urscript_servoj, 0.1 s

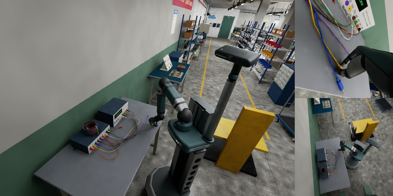R joints 80 59 132 -50 -30, 126 -398 15, -27 -16 -95, 55 -84 -2, 4, tips 15 33 125, 16 60 125, 6 44 74. Torso joints 747. Base. Camera 698 741 1108, -33 -79 -51, -94 34 8
servoj([1.3982, 1.0248, 2.2993, -0.8784, -0.5168])
rq_move(243)
set_thumb([0.015, 0.033, 0.125])
set_index([0.016, 0.060, 0.125])
set_middle([0.006, 0.044, 0.074])
set_torso([0.747])
set_base([0.000, 0.000, 0.0000])

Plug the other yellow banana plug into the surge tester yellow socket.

servoj([1.4065, 1.0280, 2.2948, -0.8709, -0.5201])
rq_move(255)
set_thumb([0.015, 0.037, 0.125])
set_index([0.016, 0.055, 0.125])
set_middle([0.006, 0.044, 0.073])
set_base([0.000, 0.000, -0.0002])
